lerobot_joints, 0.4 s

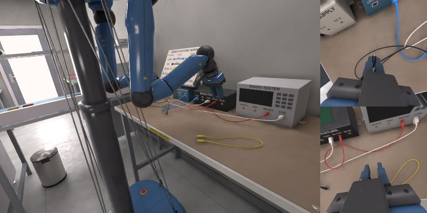R joints 14 -15 135 5 -96 -12, 398 -275 164, 41 -1 -91, 0 -100 0, 24. L joints 12 -13 125 4 -96 -44, 397 266 110, 27 -1 -96, -52 -84 -13, 11. Torso joints 801. Base. Camera -255 -742 403, 52 79 -33, 81 -58 -11
{"right_j1.pos": 14.3, "right_j2.pos": -15.4, "right_j3.pos": 134.5, "right_j4.pos": 5.5, "right_j5.pos": -95.8, "right_j6.pos": -12.5, "right_grip.pos": 25, "left_j1.pos": 11.9, "left_j2.pos": -13.3, "left_j3.pos": 124.7, "left_j4.pos": 4.0, "left_j5.pos": -96.2, "left_j6.pos": -43.5, "left_grip.pos": 11, "t1.pos": 801.0, "forward.pos": 0.0, "left.pos": 0.0, "turn_left.pos": 0.0}

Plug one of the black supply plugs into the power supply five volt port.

{"right_j1.pos": 14.2, "right_j2.pos": -15.3, "right_j3.pos": 134.5, "right_j4.pos": 5.4, "right_j5.pos": -95.8, "right_j6.pos": -12.4, "right_grip.pos": 25, "left_j1.pos": 19.8, "left_j2.pos": -9.7, "left_j3.pos": 118.5, "left_j4.pos": 7.4, "left_j5.pos": -87.8, "left_j6.pos": -25.8, "left_grip.pos": 0, "t1.pos": 801.0, "forward.pos": -0.1, "left.pos": 0.0, "turn_left.pos": 0.0}
